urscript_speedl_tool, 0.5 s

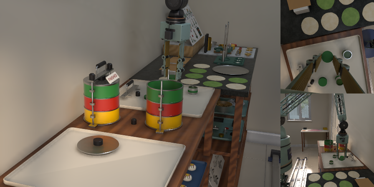R 162 483 1781, -1 100 1, 78 2 -62, 52. Camera 573, 0 31 95, 100 -2 0

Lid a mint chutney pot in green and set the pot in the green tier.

speedl(in_tool([0.007, 0.128, -0.034, 0.00, 0.00, 0.46]), a=5)
rq_move(191)
